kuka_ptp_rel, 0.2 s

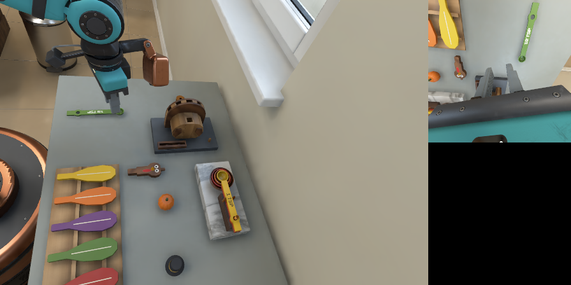R joints -8 -14 123 0 68 -18, 502 60 863, 4 1 -100, -43 90 -1, 27. Camera 577 -365 1322, 29 55 -78, 96 -12 27

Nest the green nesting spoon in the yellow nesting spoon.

PTP_REL {A1 -4.55, A2 -2.16, A3 3.61, A4 -0.46, A5 -1.75, A6 12.67}
